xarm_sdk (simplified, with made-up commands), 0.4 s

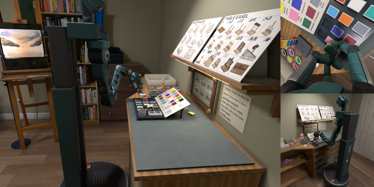R 380 254 926, 52 -7 -85, -85 -2 -52, 34, tips 0 30 107, 20 11 153, -20 12 152. Base. Camera 196 -1091 1361, 12 94 -32, 99 -12 3
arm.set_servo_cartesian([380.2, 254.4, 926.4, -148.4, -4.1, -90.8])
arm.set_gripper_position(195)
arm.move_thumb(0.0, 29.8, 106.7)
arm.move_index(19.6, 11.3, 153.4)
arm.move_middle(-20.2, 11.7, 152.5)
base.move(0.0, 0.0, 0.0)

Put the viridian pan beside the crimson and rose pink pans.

arm.set_servo_cartesian([356.6, 253.4, 897.6, -148.9, -5.6, -91.8])
arm.set_gripper_position(112)
arm.move_thumb(0.0, 29.8, 106.6)
arm.move_index(11.2, 6.4, 149.9)
arm.move_middle(-11.9, 6.8, 148.9)
base.move(-0.1, 0.0, 0.0)
